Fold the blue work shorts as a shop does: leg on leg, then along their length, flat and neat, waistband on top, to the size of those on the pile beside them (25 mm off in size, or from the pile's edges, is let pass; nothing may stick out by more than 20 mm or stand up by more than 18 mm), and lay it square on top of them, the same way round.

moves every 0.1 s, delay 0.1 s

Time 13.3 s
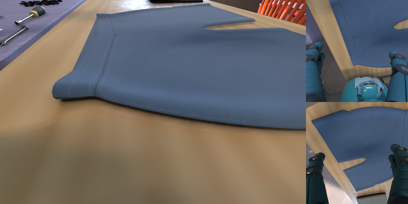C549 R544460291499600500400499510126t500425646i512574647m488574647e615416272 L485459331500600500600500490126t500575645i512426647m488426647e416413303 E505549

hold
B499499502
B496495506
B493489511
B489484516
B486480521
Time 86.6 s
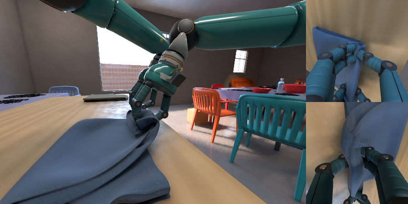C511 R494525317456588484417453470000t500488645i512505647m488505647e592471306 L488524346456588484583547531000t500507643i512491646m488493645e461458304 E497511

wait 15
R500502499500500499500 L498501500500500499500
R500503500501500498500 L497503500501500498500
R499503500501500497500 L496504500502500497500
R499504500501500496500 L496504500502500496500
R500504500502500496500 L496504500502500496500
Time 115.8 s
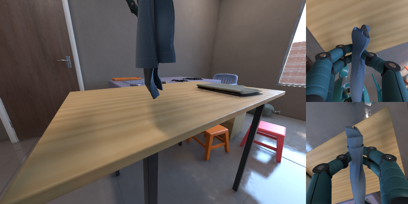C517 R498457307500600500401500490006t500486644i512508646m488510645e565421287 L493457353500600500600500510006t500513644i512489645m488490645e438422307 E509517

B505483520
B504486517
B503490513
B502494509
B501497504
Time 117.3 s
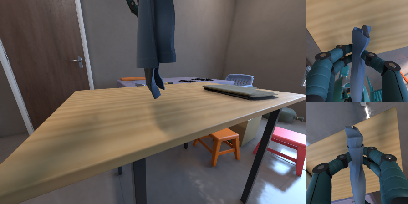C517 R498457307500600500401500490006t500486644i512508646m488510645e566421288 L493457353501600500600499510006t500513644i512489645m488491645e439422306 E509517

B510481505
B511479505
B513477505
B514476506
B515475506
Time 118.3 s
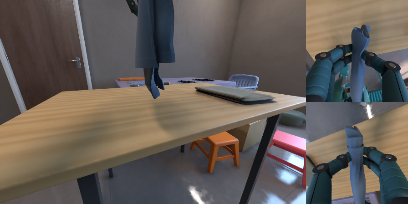C517 R498457307500600500401500490006t500486644i512508646m488510645e566421288 L493457353501600500600499510006t500513644i512489645m488491645e439422306 E509517

B519467508
B519466508
B520465509
B521464509
B521463509
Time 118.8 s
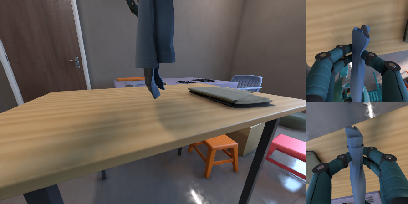C517 R498457307501600500401500490006t500486644i512508646m488510645e566421288 L493457353501600500600499510006t500513644i512489645m488491645e439422306 E509517

B521463509
B522462509
B522461509
B522461509
B522461510
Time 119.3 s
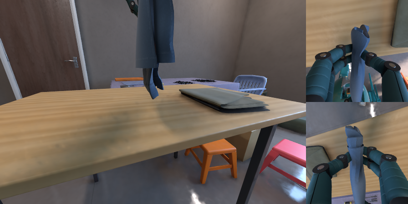C517 R498457307500600500401500490006t500486644i512508646m488510645e566421288 L493457353500600500600500510006t500513644i512490645m488491645e439422306 E509517

B523460510
B523460509
B523461509
B522461510
B522461510
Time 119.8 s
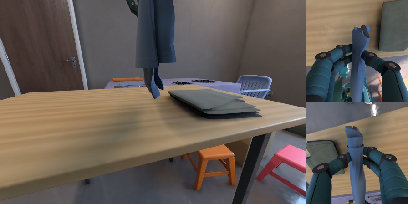C517 R498457307500600500401500490006t500486644i512508646m488510645e566421288 L493457353500600500600500510006t500513644i512490645m488491645e439422306 E509517

B522461509
B523461509
B522461509
B522462510
B521463509
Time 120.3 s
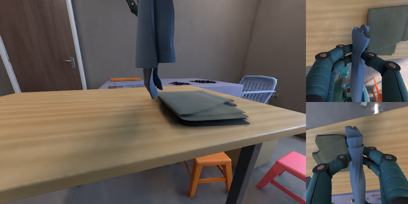C517 R498457307500600500401500490006t500486644i512508646m488510645e566421288 L493457353500600500600500510006t500513644i512490645m488491645e439422306 E509517

B521464509
B520465509
B520465508
B519466508
B519467508
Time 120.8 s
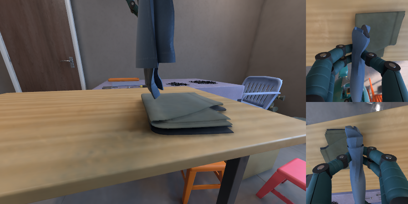C517 R498457307500600500401500490006t500486644i512508646m488510645e566421288 L493457353500600500600500510006t500513644i512490645m488491645e439422306 E509517

B518469508
B517470507
B516471507
B516472507
B515474506
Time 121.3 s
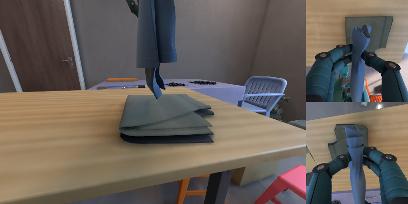C517 R498457307500600500401500490006t500486644i512508646m488510645e566421288 L493457353500600500600500510006t500513644i512490645m488491645e439422306 E509517

B514476505
B513477506
B512479506
B511480505
B510482504
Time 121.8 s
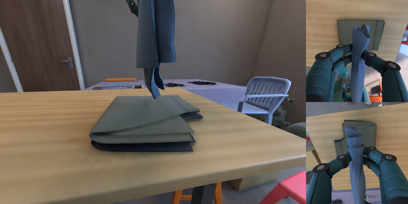C517 R498457307500600500401500490006t500486644i512508646m488510645e566421288 L493457353500600500600500510006t500513644i512490645m488491645e439422306 E509517

B509484503
B508486503
B507488503
B506489503
B505491502
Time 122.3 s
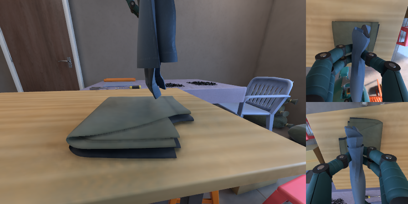C517 R498457307500600500401500490006t500486644i512508646m488510645e566421288 L493457353500600500600500510006t500513644i512490645m488491645e439422306 E509517

B504493502
Lm500516492 B502496501
B501498501
hold
hold
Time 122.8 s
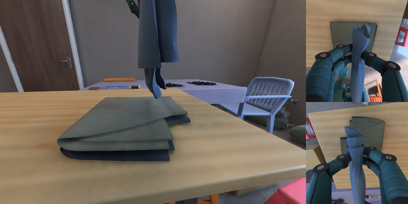C517 R498457307500600500401500490006t500486644i512508646m488510645e566421288 L493457353500600500600500510006t500513644i512490645m488491645e439422306 E509517

hold
hold
hold
hold
hold
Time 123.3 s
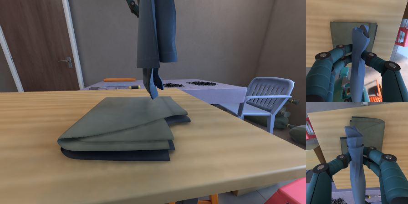C517 R498457307500600500401500490006t500486644i512508646m488510645e566421288 L493457353500600500600500510006t500513644i512490645m488491645e439422306 E509517

hold
hold
hold
hold
hold
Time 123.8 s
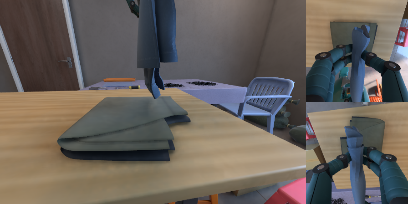C517 R498457307500600500401500490006t500486644i512508646m488510645e566421288 L493457353500600500600500510006t500513644i512490645m488491645e439422306 E509517

hold
hold
hold
hold
hold
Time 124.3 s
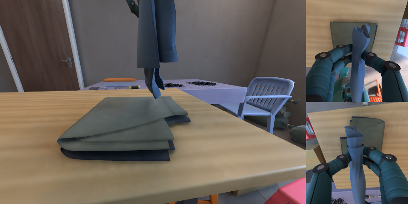C517 R498457307500600500401500490006t500486644i512508646m488510645e566421288 L493457353500600500600500510006t500513644i512490645m488491645e439422306 E509517

hold
hold
hold
hold
hold
hold
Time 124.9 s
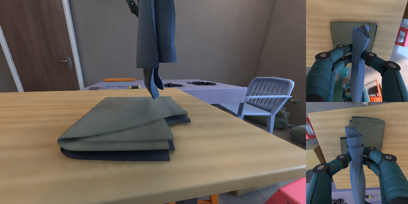C517 R498457307500600500401500490006t500486644i512508646m488510645e566421288 L493457353500600500600500510006t500513644i512490645m488491645e439422306 E509517

hold
hold
hold
hold
hold
hold
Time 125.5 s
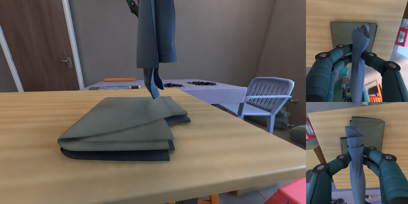C517 R498457307500600500401500490006t500486644i512508646m488510645e566421288 L493457353500600500600500510006t500513644i512490645m488491645e439422306 E509517

hold
hold
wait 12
R503500500 L503499500
R507500500 L507499500
R512499500 L512500501
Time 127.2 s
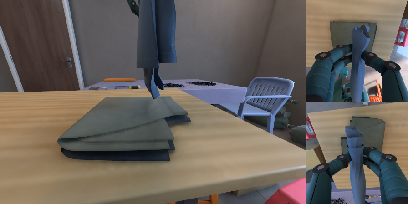C517 R499457307500600500401500490006t500486644i512508646m488510645e567422288 L495457353501600500600499510006t500513644i512490645m488491645e440422306 E509517

R515499501 L515500501
R518500501 L517500501
R520501501 L520500501500499500500
R523501501500499500500e521497493 L522501501
R525502501e524493489 L524502501
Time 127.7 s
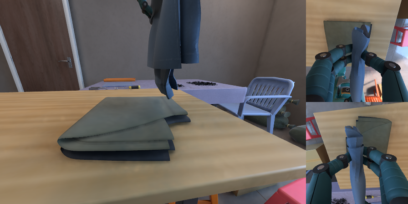C517 R510457308500600500401500489006t500486644i512508646m488510645e577422286 L505457354500600500599500511006t500513644i512490645m488491645e451423307 E509517

R525503500e524497490 L525504501
R524504501e522503493 L524505501
R523505501e521506495 L522505502
R522505501e519506495 L521504502500499500500
R519504501500499500500e516505495 L518505501
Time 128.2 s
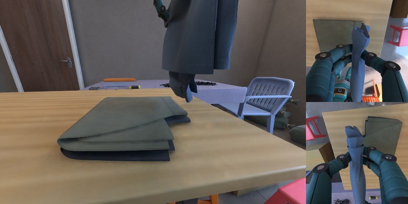C517 R523460308500600500401500489006t500486644i512508646m488510645e589423282 L518460354500600500599500511006t500513644i512490645m488491645e467426305 E509517

R516504500e514504495 L515505501
R511503500 L511502501
R508503500 L508503501
R504504500 L504505501
R501506500 L501507500
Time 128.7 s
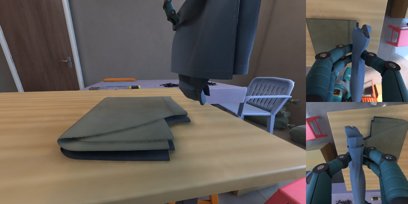C517 R529462309500600500401500488006t500486644i512508646m488510645e594425281 L524462354500600500599500511006t500513644i512490645m488491645e475429303 E509517

R500509500 L499508500
R499510499 L499509500
R499510499 L499510500
R499511499 L499511500
R498512499 L498511501
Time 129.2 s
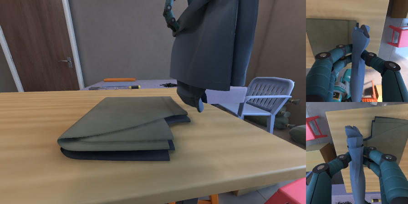C517 R528468309500600500401500489006t500486644i512508646m488510645e595428282 L523468354500600500599500511005t500513644i512490645m488491645e470430306 E509517

R497512499 L497512500
R495513499 L495513499
R493513499500500499500 L492513500500500499500
R491513499500500498500 L490513499501500498500
R488514498500500498500 L488513499
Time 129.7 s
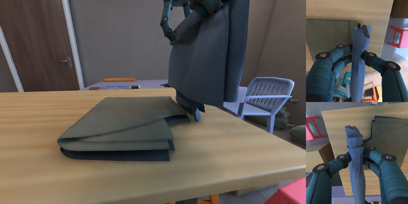C517 R525475308502600500401502489006t500486644i512508646m488510645e593430284 L520475354501600501599499511005t500513644i512490645m488491645e460431309 E509517

R486514498500500498500e488500506 L486513499500500498500
R486514498501499498500 L485513498500500497500
R485513497501499498500 L484513498500499497500
R484512497500500497500 L484513499500500497500
R484512498500500497500 L484512499500500497500
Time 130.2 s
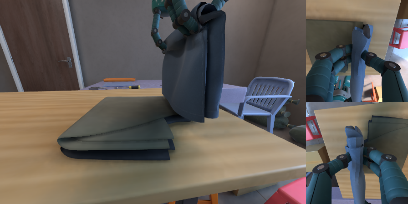C517 R517482307506600501401506488006t500486644i512508646m488510645e585431289 L512483353506600501599494511005t500513644i512490645m488491645e445433312 E509517

R483512498501500497500 L483511498500500497500
R482512497501500497500 L482511498501500496500e472500499
R481511497500500496500 L481511498501500496500e472501498
R481510497500500496500 L480510498500500496500
R481511498501500496500 L480511499500499496500
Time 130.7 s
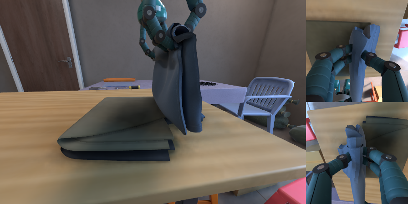C517 R507489306513599501401513489006t500486644i512508646m488510645e573432293 L502489352512599502599487511005t500513644i512490645m488491645e430435312 E509517

R481511498501500496500 L480511499500499496500
R481511497501499496500 L480511498501500496500
R481511497501499496500e474499502 L481511498501500496500m500516493
R482512498501500496500 L482512498500500495500
R483512498500500496500 L483513499500500495500
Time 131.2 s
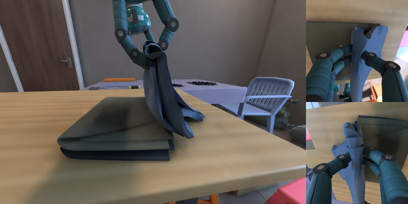C517 R497496305521598503403521489006t500486644i512508646m488510645e559433295 L492496351520598503597480511005t500513644i512490645m488491645e416439309 E509517

R484513498500500496500 L484513499501500496500
R485513498501500496500 L485512499501500496500
R486513498501500496500 L485512499500500496500
R486512498501500496500 L485512498500500496500
R487512498500500496500 L486512499500500496500
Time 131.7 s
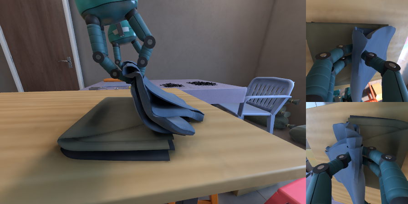C517 R489503304528596503405528489006t500485644i512508646m488510645e546437295 L484503350528596503595472511005t500513644i512490645m488491645e405443306 E509517

R488512498500500496500 L487512499501500497500
R489512498501500497500 L488512499501500497500
R489511498501500498500 L489511499500500497500
R489510499500499498500 L490510499500500497500
R491509499500499498500 L491509499500500498500
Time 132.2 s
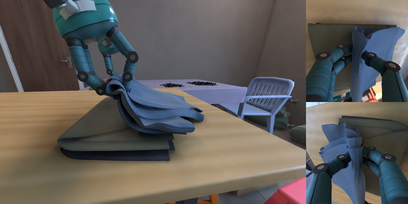C517 R483509304533594504406534489006t500485644i512508646m488510645e536442295 L477509349534594504594466511005t500513644i512490645m488491645e397447302 E509517

R492509499501500498500 L491509500500500498500
R493508499501500498500 L492508500500500498500
R493507499500500498500 L493508499500500498500
R494507499 L494507499
R495506499500500499500 L495506500500500499500
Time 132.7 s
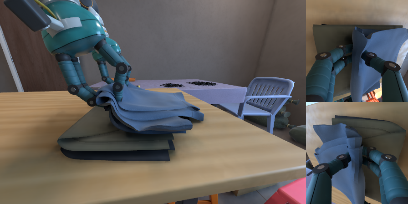C517 R479514303537593504408537489006t500485644i512508646m488510645e530445294 L474514349537593504592463510005t500513644i512490645m488491645e393449300 E509517

L497503500
hold
R500500500
hold
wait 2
R498501499 L498500500
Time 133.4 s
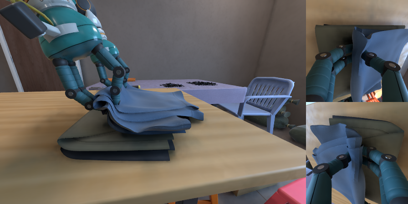C517 R478515303537593504408537489006t500485644i512508646m488510645e529446293 L473515349537593504592463510005t500513644i512490645m488491645e393450299 E509517

R497501500500500499500 L496501500500500499500
R495501500e492500497 L495502500
R494502499501500498500e490498495 L494502501500499499500
R494503500 L493503500501499498500
R493503500500500498500 L492504500501500498500
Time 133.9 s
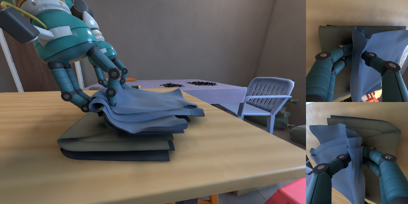C517 R476516303539592505409539490006t500485644i512508646m488510645e525446292 L470516349539592505591461511005t500513644i512490645m488491645e390450298 E509517

R493504500 L493504501
R493505500500500499500 L493504501500500498500
R493506500500499498500 L492505500
R493506499 L492506500500500499500
R493506499501500499500 L494506500500500498500
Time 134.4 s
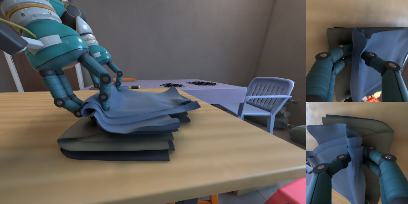C517 R472519303542591505410542489006t500485644i512508646m488510645e519449290 L467519349541591505590458510005t500513644i512490645m488491645e388452295 E509517

R494505500501500499500 L494505500
R495505500500500499500 L495505500500500499500
R496504499500500499500 L496504500
hold
R499501500
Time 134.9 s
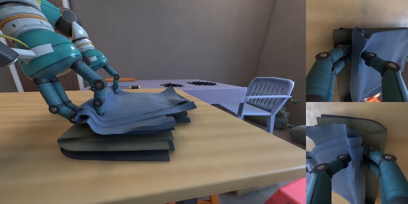C517 R470521303543590505411544490006t500485644i512508646m488510645e516452288 L464521349543590505589456510005t500513644i512490645m488491645e386453294 E509517

hold
L499501501500500500500
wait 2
R499500500499500504500t500516492i500488494m500489495 L499501500499500504500t500484492i500511495m500511495e504496503
R498499500499500510500t500498499i500507500m500506500 L498500500498500511500t500502499i500493500m500493500e511490508
R498498500499500512500t500479501i500526501m500524501 L498499500498500513500t500522502i500476502m500476502
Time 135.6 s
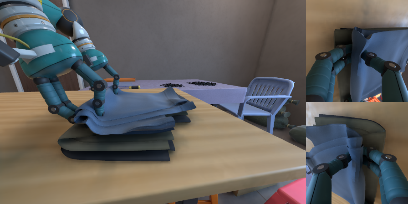C517 R469521303537593504408537489009t500485644i512510646m488511646e520451290 L464521349537593504592463510007t500514644i512489645m488490645e388451296 E509517

R498499499499500510500t500474502m500528501 L497500500499500510500t500528502i500475502m500470502
R497499499499500508500t500473501i500529500m500529500 L496500500499500508500t500529500i500471500m500472500
R497499500499500506500t500487501i500516500m500515500 L497499499499500506500t500514500i500485500m500485500
R497500500499500505500t500496500i500508500m500506500 L498499499500500505500t500504499i500493499m500494499
R497500500499501504500m500499500 L497500499500500504500m500499500
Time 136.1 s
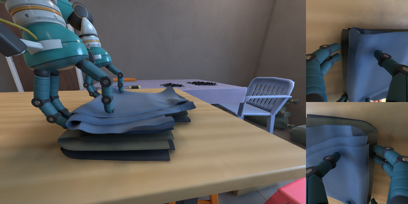C517 R467520303523597503403523489067t500457646i512541647m488542647e527450293 L462520349523597503597477511067t500543645i512459647m488459647e392449299 E509517

R497500500499500503500m500499500 L497500500499500503500t500498500i500501500
R497500499500500503500 L497500500499500503500
R497500499500500503500 L497500499500500503500
R497500500500500503500 L497500499500500503500
R497500500500500502500 L497500499
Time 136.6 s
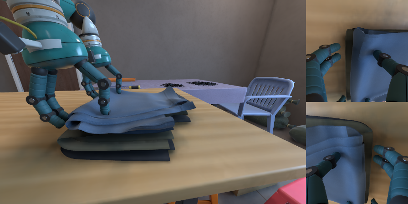C517 R465520302517598502402517489066t500458646i512541647m488541647e528450294 L460520348517599502598483511065t500542645i512459646m488459647e393448299 E509517

R496500500499500502500 L497500500500500502500
R496500500499500502500e499499500 L496500500500500502500
R497500500500500502500e499498500 L497500499499500502500
R497500499e500499500 L497500499499500502500
R497500499500500501500e499501500 L497500500
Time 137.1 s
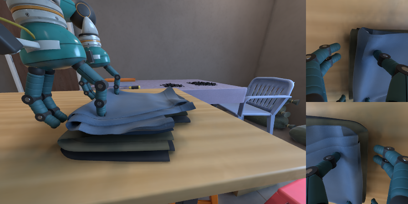C517 R463521302514599502402514489066t500458646i512541647m488541647e528451294 L458521348514599501598486511065t500542645i512460646m488459647e393448299 E509517

R497500500500500501500e499500500 L497500500500500501500
R498500500500500501500e500500501
R498497500e499499500 L498497500
R497492500e498496498 L497492500e499499499
R496489499e497494497 L496489499e497498497
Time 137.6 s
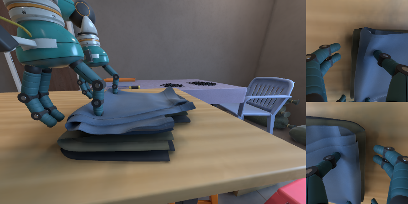C517 R462519302513599502401513489066t500458646i512541647m488541647e528450294 L457519348513599501599487511065t500542645i512460646m488459647e393448299 E509517

R496489499e497494497 L496489499e497496496
R497489500 L497488500
R497489500 L496489499
R500489500 L501489500
R507489500 L508489501
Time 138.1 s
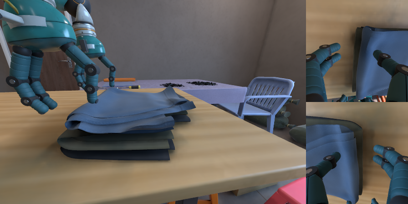C517 R460513302513599502401513489066t500458646i512541647m488541647e526447293 L455513348513599501599487511065t500542645i512460646m488459647e391445297 E509517

R514487502500500501500 L514487502500500501500
R517485503 L517485502
R518484502 L518483502500500501500
R519482502499500501500 L519483502
R520481503 L520482503500500501500
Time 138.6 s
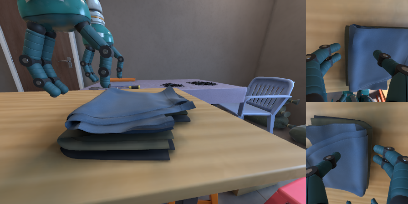C517 R469504303511599501401511488066t500458646i512541647m488541647e537441295 L464504349511599502599489511065t500542645i512460646m488459647e398442301 E509517

R521482503500500501500e522486501 L521481503
R520482502500500501500 L520482502499500501500
R518483502 L518483502
R516486502 L516486503500500501500
R514487502499500501500 L515487502
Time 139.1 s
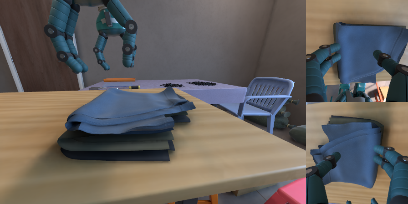C517 R480495304509600501401510488066t500458646i512541647m488541647e548436295 L474494350509600501599491511065t500542645i512460646m488459647e408439306 E509517

R510491501 L510491501500500501500
hold
R500500500
hold
Rt500501500i500499500m500499500 Lt500499500i500501500m500501500
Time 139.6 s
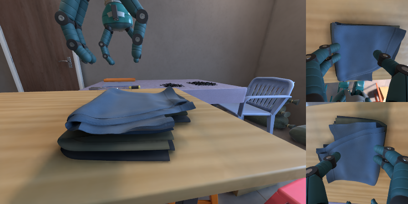C517 R482492304509600501401509488066t500458646i512541647m488541647e551435295 L477492350508600501599492511065t500542645i512460646m488459647e410438307 E509517

R499501500t500505500i500495500m500495500 L500501500t500495500i500505500m500505500
R498503500 L498503500
R496505500t500505500i500495500m500495500 L496505501t500495500i500505500m500505500
R495506499500500501500t500505500i500495500m500495500 L495506501500500501500t500495500i500505500m500505500
R494507499t500505500i500495500m500495500 L494507501t500495500i500505500m500505500
R494508499500500501500t500505500i500495500m500495500 L493508501500500501500t500495500i500505500m500505500
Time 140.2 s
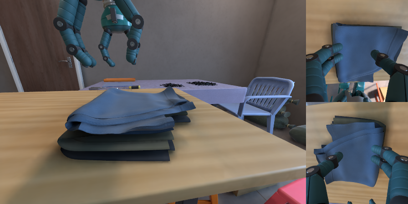C517 R481495304508600501401508488053t500464646i512535647m488535647e550437296 L475494351508600501599492511053t500535645i512466647m488465647e409439306 E509517

R493508499t500505500i500495500m500495500 L492509501500500501500t500495500i500505500m500505500
R492509499500500501500t500505500i500494500m500495500 L492509501500500501500t500495500i500505500m500505500
R492510499500500502500t500505500i500494500m500495500 L492510502500500501500t500495500i500505500m500505500e498500499
R492511499t500505500i500494500m500495500 L492510502500500502500t500495500i500505500m500505500
R492511499500500502500t500505500i500494500m500495500 L491510501t500495500i500505500m500505500
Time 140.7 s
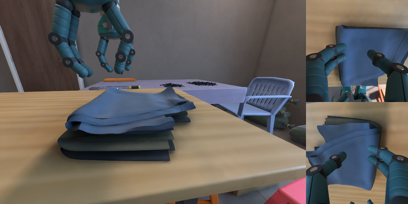C517 R476499304506600501401506488039t500471646i512527647m488528647e547440296 L471500351505600501599495511039t500528645i512473647m488472647e407440306 E509517

R491510499t500505500i500494500m500495500 L490511501500500501500t500495500i500505500m500505500
R491511499500500501500t500505500i500494500m500495500e494504500 L491511502500500501500t500495500i500505500m500505500
R491511499500500501500t500505500i500494500m500495500e494504500 L492511502499500502500t500495500i500505500m500505500
R492510499500500502500t500505500i500494500m500495500e495506501 L491511501t500495500i500505500m500505500
R492510499t500505500i500494500m500495500e496504500 L492510501500500501500t500495500i500505500m500505500
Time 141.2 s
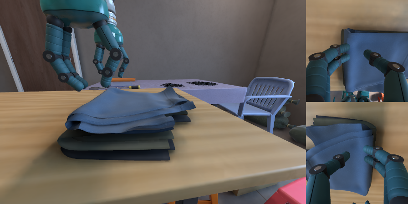C517 R471506303503600500401503488024t500479646i512518647m488521647e543443297 L466506352503600500599497511024t500521645i512480647m488479647e405442305 E509517

R492510499t500505500i500494500m500495500e495505500 L492509501t500495500i500505500m500505500
R493508499500500501500t500505500i500494500m500495500 L492508501500500501500t500495500i500505500m500505500
R494508499t500505500i500494500m500495500 L493508501500500501500t500495500i500505500m500505500
R495508499500500501500t500505500i500494500m500495500 L495508501500500501500t500495500i500505500m500505500
R495506500t500505500i500494500m500494500 L495505501500500501500t500495500i500505500m500506500
